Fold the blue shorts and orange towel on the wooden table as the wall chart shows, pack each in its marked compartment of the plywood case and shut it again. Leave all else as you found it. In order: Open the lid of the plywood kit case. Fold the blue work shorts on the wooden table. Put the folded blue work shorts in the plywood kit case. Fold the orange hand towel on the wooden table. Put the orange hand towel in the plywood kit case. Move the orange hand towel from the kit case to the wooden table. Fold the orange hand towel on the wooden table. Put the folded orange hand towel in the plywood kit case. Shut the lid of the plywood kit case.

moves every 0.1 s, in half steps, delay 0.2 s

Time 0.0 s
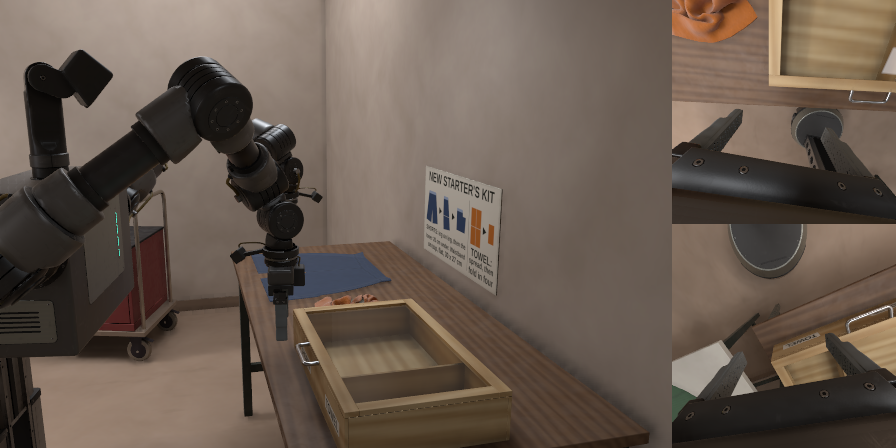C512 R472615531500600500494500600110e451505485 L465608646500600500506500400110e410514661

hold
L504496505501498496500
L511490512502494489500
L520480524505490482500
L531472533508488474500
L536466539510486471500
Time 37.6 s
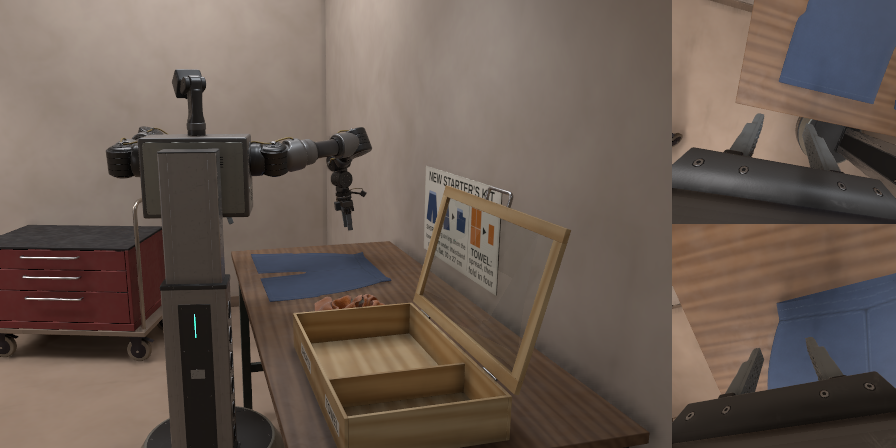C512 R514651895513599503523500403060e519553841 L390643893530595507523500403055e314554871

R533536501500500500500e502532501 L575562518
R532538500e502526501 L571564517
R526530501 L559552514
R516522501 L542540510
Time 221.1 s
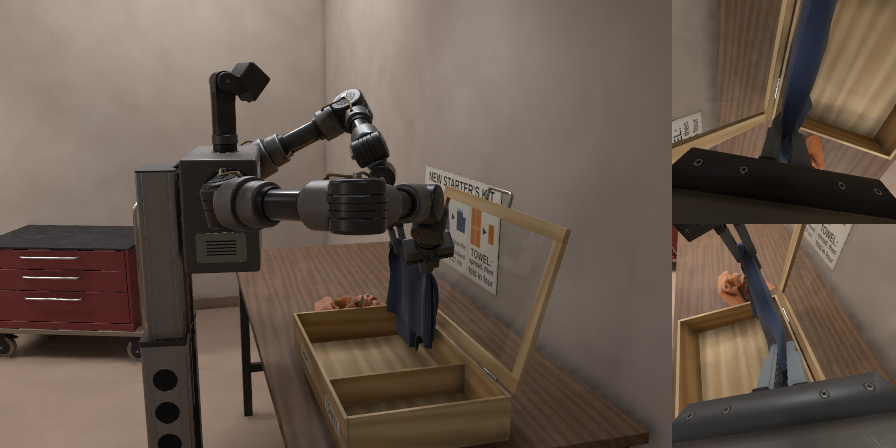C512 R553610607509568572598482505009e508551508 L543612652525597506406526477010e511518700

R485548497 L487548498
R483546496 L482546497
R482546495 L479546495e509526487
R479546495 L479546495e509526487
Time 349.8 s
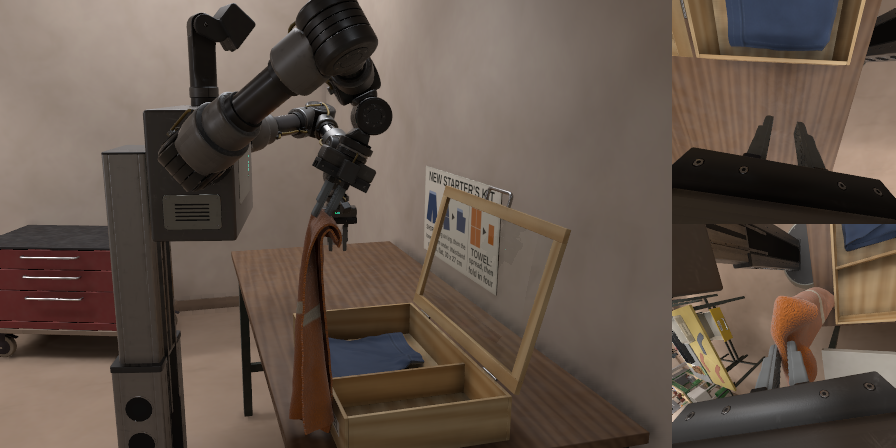C512 R490563540454588489586547520012e499481491 L500618687500600500400500495030e485525740

hold
hold
hold
hold
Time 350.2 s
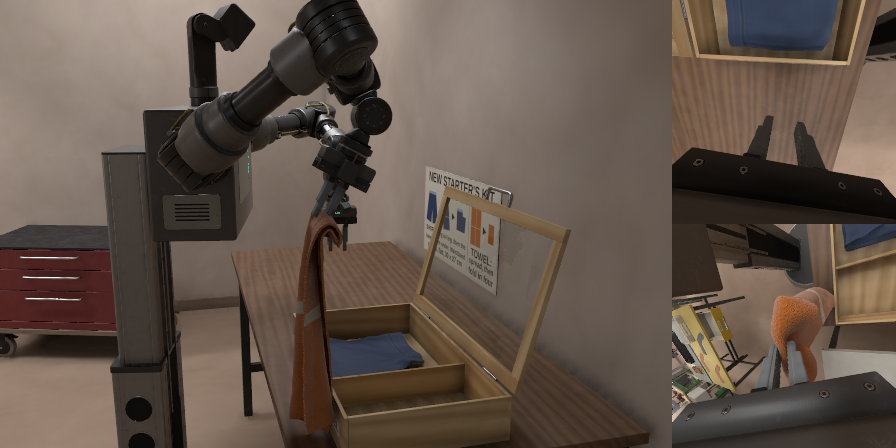C512 R490563540454588489586547520012e499481491 L500618687500600500400500495030e485525740

hold
hold
hold
hold
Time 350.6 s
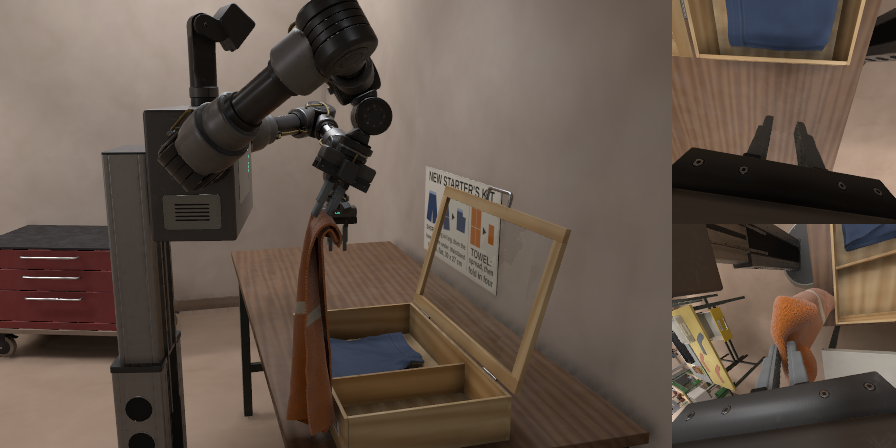C512 R490563540454588489586547520012e499481491 L500618687500600500400500495030e485525740

hold
hold
hold
hold
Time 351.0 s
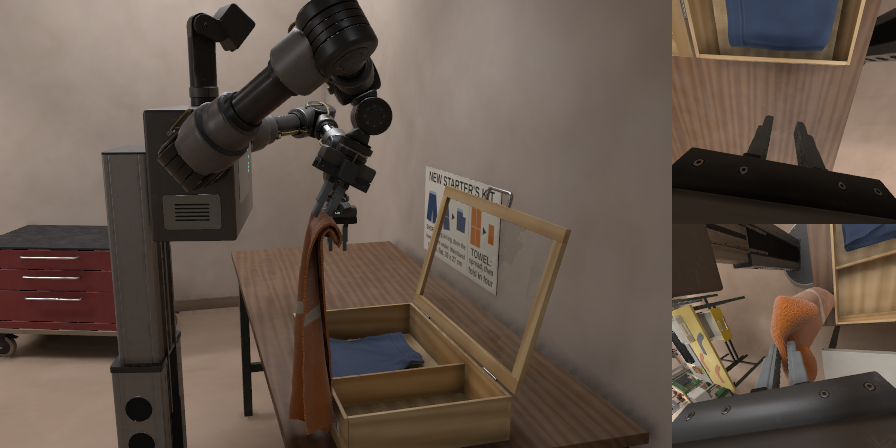C512 R490563540454588489586547520012e499481491 L500618687500600500400500495030e485525740

hold
hold
hold
hold
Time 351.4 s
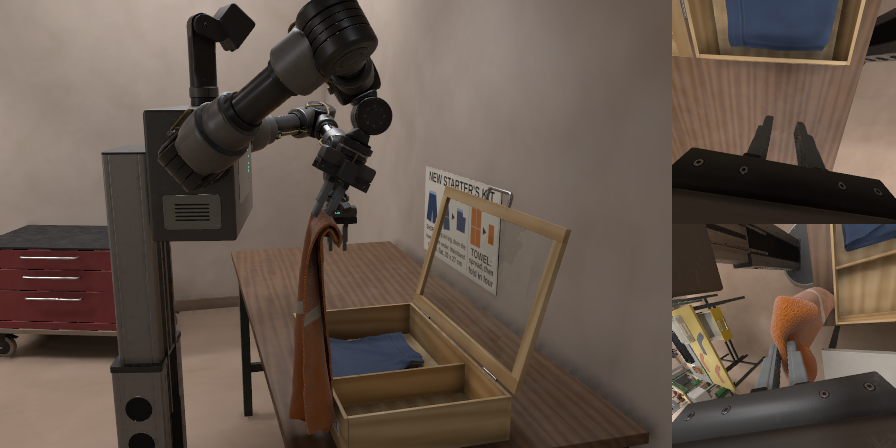C512 R490563540454588489586547520012e499481491 L500618687500600500400500495030e485525740

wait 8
R511506502499500497500
R524512504501500496500e506498509
R541522507501500491500
R554526510504500488500
R558530511503500485500
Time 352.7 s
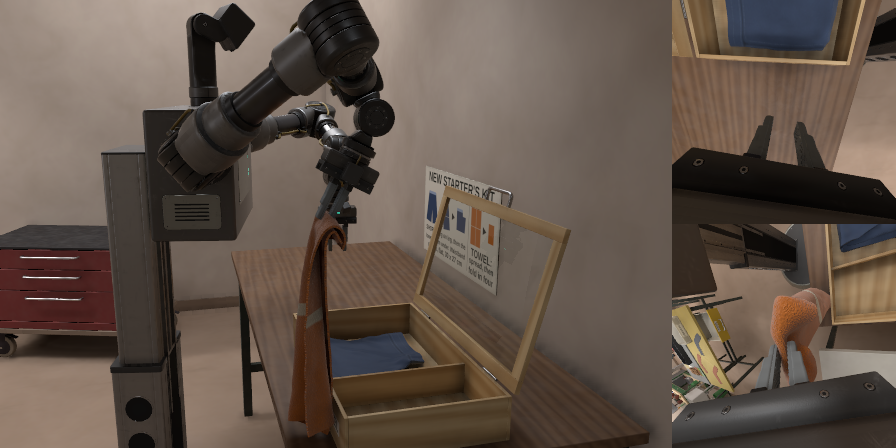C512 R494565541457589490587545521012e500481493 L499618687500600500400500495030e485525740

R558532511503500485500
R556536510503500485500
R554538510503500485500
R549542510503500485500
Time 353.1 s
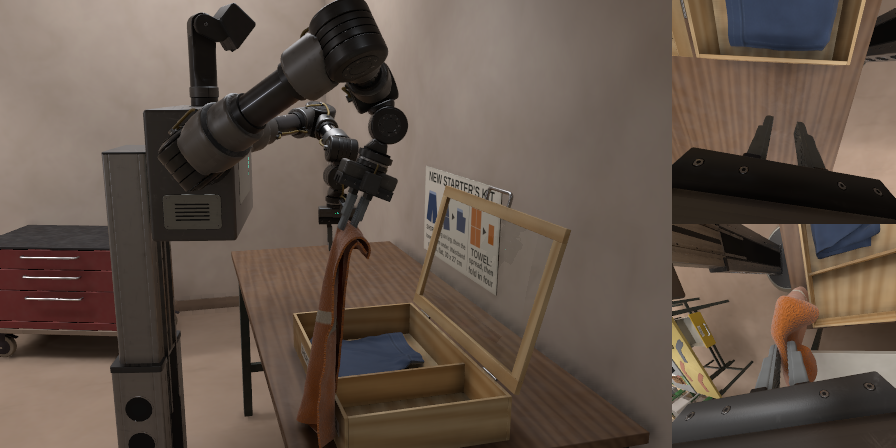C512 R504571543464593491590537521012e503483495 L500618687500600500400500495030e485525740

R546544510503500485500
R546546510503500485500e517522507
R548548509504500483500e516522509
R546548510504500483500
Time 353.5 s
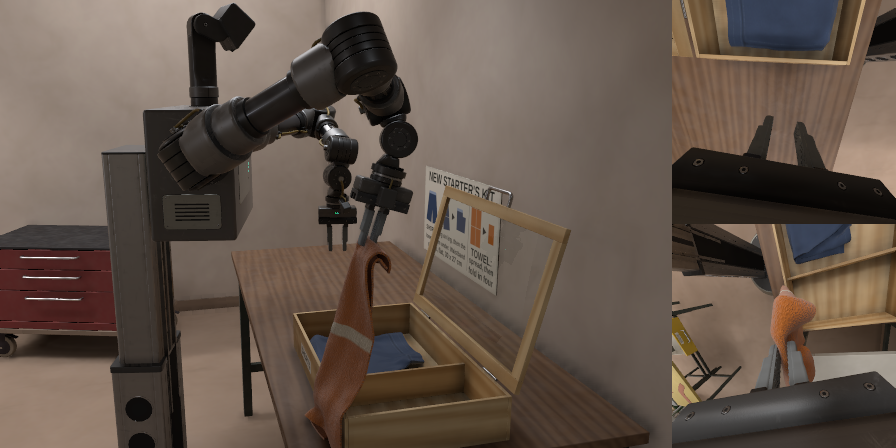C512 R514579545473596493593528522012e507488497 L500618687500600500400500495030e485525740

R545546509504500483500
R545546509504500483500
R545546509503500485500
R545548509503500485500
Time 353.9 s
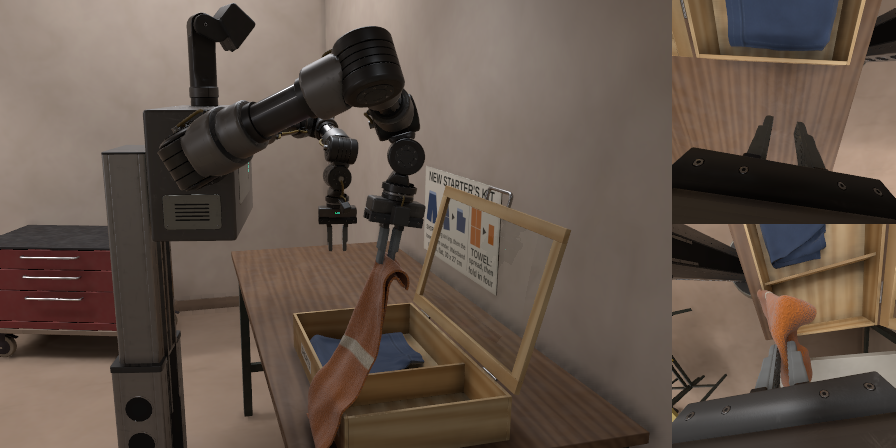C512 R524589547483598496596517523012e511493499 L500618687500600500400500495030e485525740

R542552510503500485500
R538552509503500485500
R536552508505500486500
R534554507505500486500
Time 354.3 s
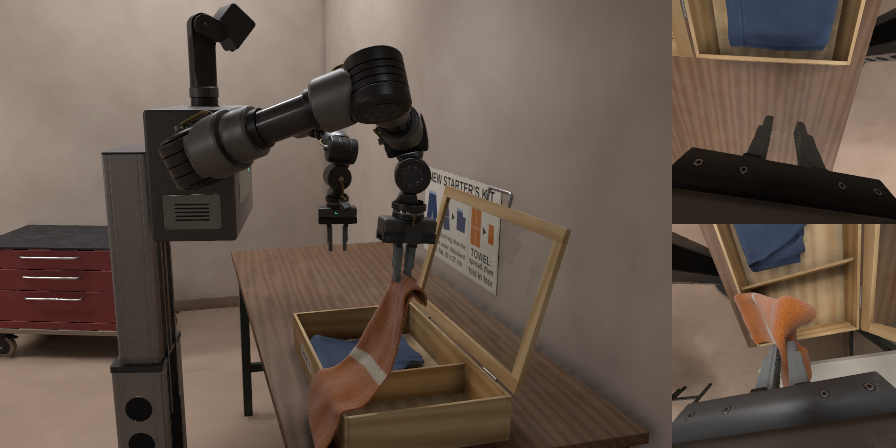C512 R533600550494600498597506523012e516502501 L500618687500600500400500495030e485525740

R534554507503500485500
R536554508503500485500
R536554508503500485500e513538506
R534554507505500486500e510534507
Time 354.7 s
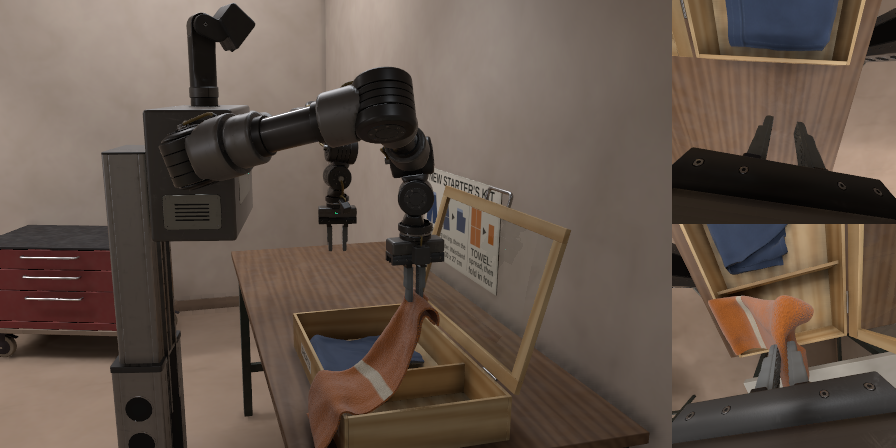C512 R540610551502600500597498523012e518508502 L500618686500600500400500495030e485525740

R533554508505500486500e510538507
R532554507503500485500
R530556506502500487500e509556501
R528558505504500488500e504566491
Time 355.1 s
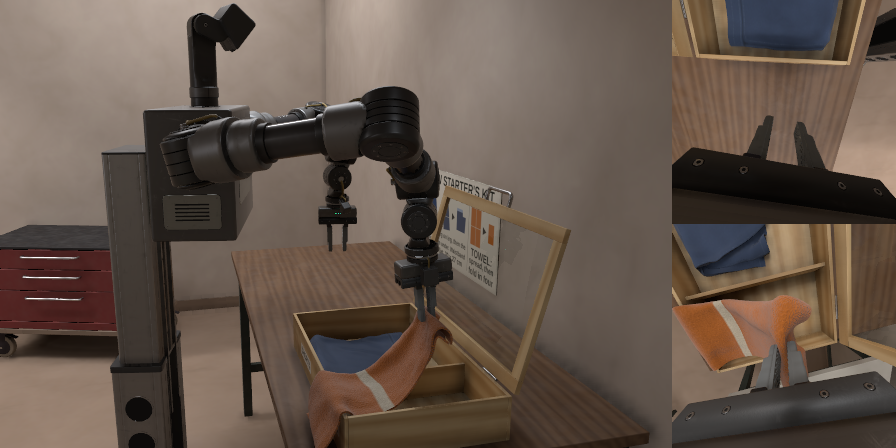C512 R547621553511599503597489523012e520516503 L500618687500600500400500495030e485525740

R527558507504500488500
R525556505504500488500
R527554507502500489500
R535542509502500489500
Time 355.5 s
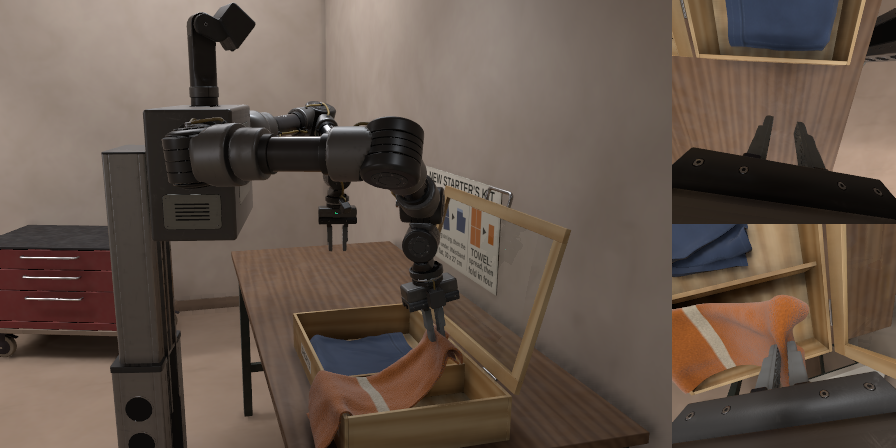C512 R552633554519598505595480523012e522528503 L500618686500600500400500495030e485525740

R544530511502500489500
R550512512502500489500
R551498514501500491500
R544478511502500494500
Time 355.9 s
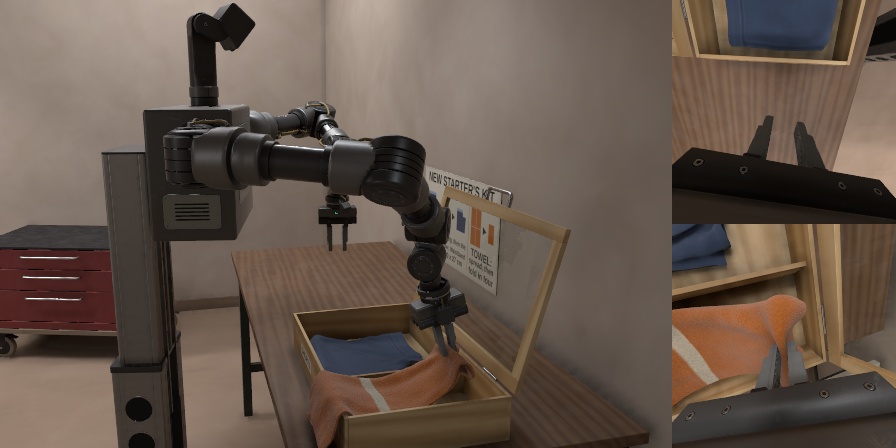C512 R560641556526596506594474522011e522535506 L500618687500600500400500495030e485525740

R530462509
R515446506501500498500
R508438503
R504436501
